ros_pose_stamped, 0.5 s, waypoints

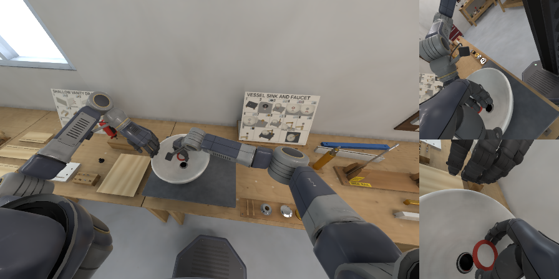R 486 196 956, 0 0 -100, 65 76 -1, 52, tips 15 14 124, 24 80 125, 6 81 125, -11 43 56, -22 42 51. L 417 322 1052, 0 0 -100, 21 98 0, 45, tips 15 -17 124, 21 -76 125, 4 -77 125, -13 -77 122, -27 -79 109. Base. Camera 111 12 1539, 65 8 -76, 13 -99 0
right_pose: {position: {x: 0.4862, y: 0.1963, z: 0.9556}, orientation: {x: -0.348, y: -0.938, z: 0.003, w: 0.001}}
right_gripper: {position: 0.0515}
right_thumb: {thumb_x: 0.0154, thumb_y: 0.0139, thumb_z: 0.1240}
right_index: {index_x: 0.0242, index_y: 0.0803, index_z: 0.1253}
right_middle: {middle_x: 0.0065, middle_y: 0.0806, middle_z: 0.1252}
right_ring: {ring_x: -0.0105, ring_y: 0.0426, ring_z: 0.0560}
right_little: {little_x: -0.0220, little_y: 0.0420, little_z: 0.0510}
left_pose: {position: {x: 0.4172, y: 0.3215, z: 1.0524}, orientation: {x: -0.108, y: -0.994, z: -0.001, w: 0.002}}
left_gripper: {position: 0.0447}
left_thumb: {thumb_x: 0.0154, thumb_y: -0.0170, thumb_z: 0.1243}
left_index: {index_x: 0.0206, index_y: -0.0764, index_z: 0.1251}
left_middle: {middle_x: 0.0045, middle_y: -0.0770, middle_z: 0.1255}
left_ring: {ring_x: -0.0127, ring_y: -0.0773, ring_z: 0.1217}
left_little: {little_x: -0.0270, little_y: -0.0788, little_z: 0.1094}
base: {forward: 0.0000, left: 0.0000, turn_left: 0.000}

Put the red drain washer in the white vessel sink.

right_pose: {position: {x: 0.4726, y: 0.1967, z: 0.9064}, orientation: {x: -0.348, y: -0.938, z: 0.002, w: 0.001}}
right_gripper: {position: 0.0367}
right_thumb: {thumb_x: 0.0144, thumb_y: 0.0259, thumb_z: 0.1230}
right_index: {index_x: 0.0233, index_y: 0.0750, index_z: 0.1253}
right_middle: {middle_x: 0.0065, middle_y: 0.0754, middle_z: 0.1243}
right_ring: {ring_x: -0.0107, ring_y: 0.0428, ring_z: 0.0558}
right_little: {little_x: -0.0216, little_y: 0.0420, little_z: 0.0509}
left_gripper: {position: 0.0448}
left_thumb: {thumb_x: 0.0155, thumb_y: -0.0168, thumb_z: 0.1243}
left_index: {index_x: 0.0205, index_y: -0.0771, index_z: 0.1247}
left_middle: {middle_x: 0.0045, middle_y: -0.0774, middle_z: 0.1253}
left_ring: {ring_x: -0.0125, ring_y: -0.0775, ring_z: 0.1212}
left_little: {little_x: -0.0267, little_y: -0.0789, little_z: 0.1087}
base: {forward: -0.0001, left: 0.0000, turn_left: 0.000}
